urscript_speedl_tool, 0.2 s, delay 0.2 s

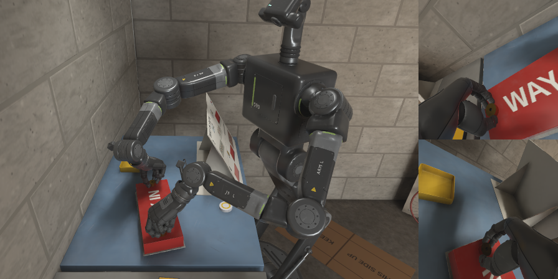R -196 686 899, 0 100 1, 54 -1 84, 20, tips 15 29 124, 24 65 125, 6 64 125, -10 42 56, -22 42 51. L -123 685 659, 0 100 0, 93 0 37, 20, tips 15 -28 124, 24 -64 126, 6 -63 125, -10 -43 56, -22 -42 51. Base. Camera 750, 1 49 87, 100 -3 0

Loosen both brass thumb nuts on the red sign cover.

speedl(in_tool([0.000, 0.000, 0.000, -0.03, 0.00, 1.71]), a=5) # right
rq_move(181) # right
set_thumb([0.003, -0.016, 0.001]) # right
set_index([0.000, 0.010, -0.001]) # right
set_middle([0.000, 0.019, 0.000]) # right
set_ring([0.000, 0.000, 0.000]) # right
set_little([0.000, 0.000, 0.000]) # right
speedl(in_tool([-0.002, 0.001, 0.001, 0.00, 0.02, 1.77]), a=5) # left
rq_move(179) # left
set_thumb([0.000, 0.015, 0.004]) # left
set_index([0.000, -0.020, 0.000]) # left
set_middle([0.000, -0.019, -0.001]) # left
set_ring([0.000, 0.000, 0.000]) # left
set_little([0.000, 0.000, 0.000]) # left
set_base([0.000, 0.000, 0.00])
